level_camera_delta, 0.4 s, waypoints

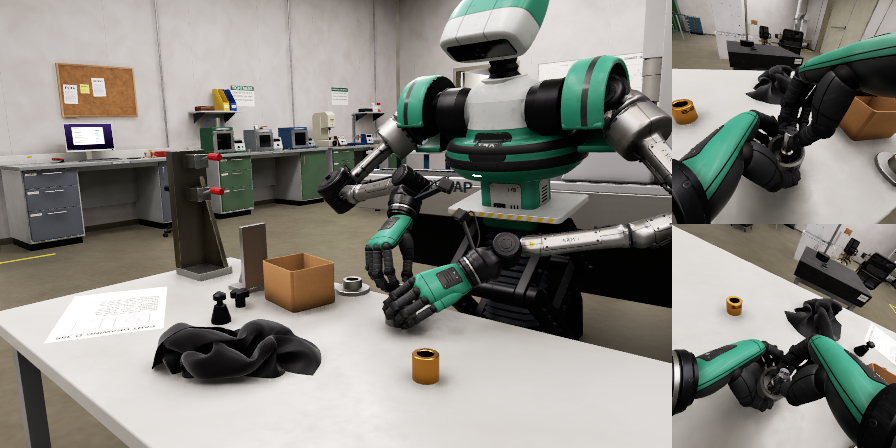R 115 291 953, 16 97 -20, -75 -1 -66, 11, tips 15 36 123, 21 62 125, 3 62 125, -12 59 122, -28 60 109. L 114 334 951, -54 69 49, 74 11 66, 53, tips 16 -13 124, 21 -79 125, 4 -82 125, -12 -76 122, -27 -77 109. Camera 365, -1 17 98, 100 3 0

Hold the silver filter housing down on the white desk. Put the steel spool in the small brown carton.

R500494500500500500490t503526488i499481492m501489496r500499500l500499500 L500501499500500500481t502468493i500519497m501515497r500505499l500504500
